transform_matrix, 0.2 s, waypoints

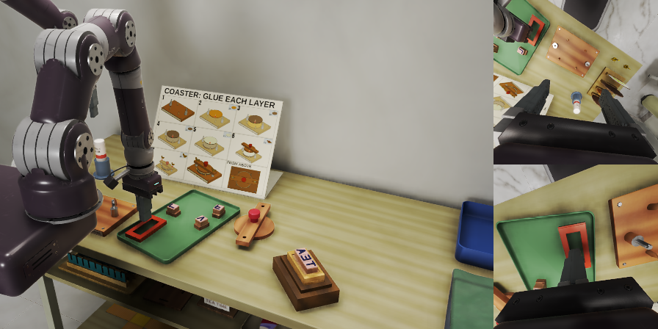R 389 -141 52, -1 0 -100, 23 97 0, 0. L 443 75 297, 0 0 -100, -20 98 0, 94. Base. Camera -508 -716 715, 85 28 -44, 32 -95 1
right matrix: -0.973 0.232 -0.009 0.389 0.232 0.973 -0.003 -0.141 0.008 -0.004 -1.000 0.052; gripper: 0.000
left matrix: -0.980 -0.199 -0.003 0.443 -0.199 0.980 -0.001 0.075 0.003 -0.001 -1.000 0.297; gripper: 0.094
base: 0.000 0.000 0.000

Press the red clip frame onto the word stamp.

right matrix: -0.973 0.232 -0.009 0.388 0.232 0.973 -0.003 -0.141 0.008 -0.004 -1.000 0.038
